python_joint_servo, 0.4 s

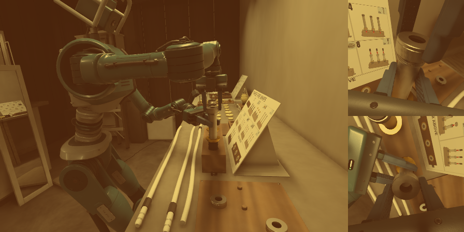R joints 89 36 -81 102 -89 98 -2, 455 -133 237, 1 1 -100, 92 -38 1, 45. L joints 29 14 -56 106 -156 32 9, 458 -136 174, 52 -82 -22, -85 -53 0, 31. Torso joints 416. Base. Camera 229 -871 388, 10 97 -23, 99 -12 -7
right.servo_j([1.556, 0.629, -1.419, 1.772, -1.559, 1.705, -0.039])
right.gripper.move(0.045)
left.servo_j([0.506, 0.246, -0.984, 1.846, -2.724, 0.557, 0.158])
left.gripper.move(0.031)
torso.move(0.416)
base.move(0.000, 0.000, 0.000)

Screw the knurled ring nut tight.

right.servo_j([1.551, 0.627, -1.413, 1.768, -1.558, 1.712, 0.838])
right.gripper.move(0.035)
left.servo_j([0.505, 0.245, -0.983, 1.846, -2.727, 0.557, 0.159])
left.gripper.move(0.000)
